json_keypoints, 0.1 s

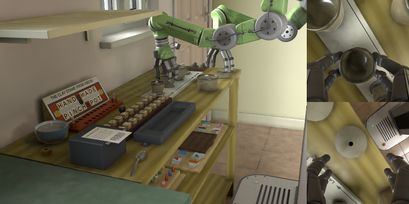R 350 -116 61, 0 0 -100, -82 57 0, 116, tips 19 -65 147, 18 67 147, -18 67 147, -18 -67 147. L 529 129 58, -9 -13 -99, -82 57 0, 55, tips 19 35 146, 18 -36 146, -18 -35 146, -18 34 146. Base. Camera -65 1593 453, 40 -86 -31, -91 -41 -3
{"right": {"points": [350.3, -116.4, 181.2, 406.5, -155.1, 61.3, 294.3, -77.8, 61.2], "thumb": [18.6, -65.3, 147.4], "index": [18.4, 67.0, 147.2], "middle": [-18.4, 67.1, 147.4], "ring": [-18.4, -67.3, 147.4]}, "left": {"points": [539.3, 144.3, 176.5, 497.8, 150.0, 57.9, 559.6, 107.2, 58.1], "thumb": [18.8, 35.1, 146.5], "index": [18.4, -36.0, 146.5], "middle": [-18.4, -35.4, 146.4], "ring": [-18.4, 34.0, 146.4]}, "base": [0.0, 0.0, 0.000]}

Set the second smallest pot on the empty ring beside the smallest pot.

{"right": {"points": [350.4, -115.4, 181.4, 404.7, -152.9, 61.4, 296.2, -78.1, 61.3], "thumb": [18.6, -65.1, 146.1], "index": [18.4, 63.6, 146.8], "middle": [-18.4, 63.6, 147.0], "ring": [-18.4, -63.7, 147.0]}, "left": {"points": [539.5, 144.2, 176.8, 496.2, 151.0, 58.3, 561.1, 105.9, 58.4], "thumb": [18.8, 37.6, 146.5], "index": [18.4, -38.5, 146.4], "middle": [-18.4, -37.9, 146.4], "ring": [-18.4, 35.9, 146.4]}, "base": [0.0, 0.1, 0.000]}
